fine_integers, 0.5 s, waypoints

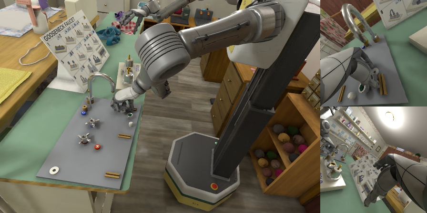R 698 -209 1031, 27 55 -79, 35 70 62, 104, tips 9 -10 133, 25 112 135, 6 113 135, -11 113 131. L 524 316 852, 0 0 -100, -91 -42 0, 10, tips 17 -33 122, 18 -70 123, 7 -47 71, -11 -44 63. Base. Camera 266 935 1479, 11 -75 -66, -96 -25 12
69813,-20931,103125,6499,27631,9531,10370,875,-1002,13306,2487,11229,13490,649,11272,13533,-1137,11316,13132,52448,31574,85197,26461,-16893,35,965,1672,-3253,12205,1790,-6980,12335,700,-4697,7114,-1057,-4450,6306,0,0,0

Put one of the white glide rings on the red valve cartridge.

69858,-20908,103106,6501,27632,9532,10370,876,-993,13308,2491,11222,13493,654,11266,13535,-1140,11305,13136,52457,31640,89309,26454,-16878,1,0,1672,-3747,12093,1810,-6525,12229,700,-4798,6988,-1056,-4498,6176,-6,6,0
